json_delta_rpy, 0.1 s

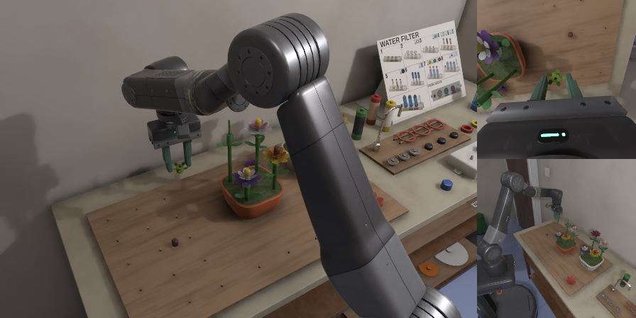R 579 298 198, 0 0 -100, -27 96 0, 36. Base. Camera -200 301 794, 78 -15 -60, -19 -98 0

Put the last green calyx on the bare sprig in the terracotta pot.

{"arm": {"position": {"x": 6.3, "y": -14.7, "z": 18.4}, "grip": 0.32}}
